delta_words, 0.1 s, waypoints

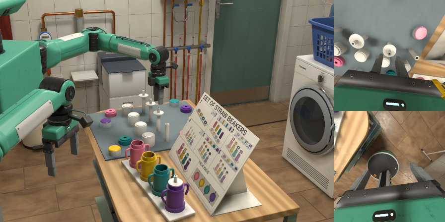R -277 604 989, 0 100 0, -30 0 -95, 110. L -26 713 1696, 1 100 0, 47 0 -88, 34. Base. Camera 873, 1 41 91, 100 -2 0

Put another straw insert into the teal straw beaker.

R right 0 tipaway 0 L down 26 near 1 tipaway 0 close 1
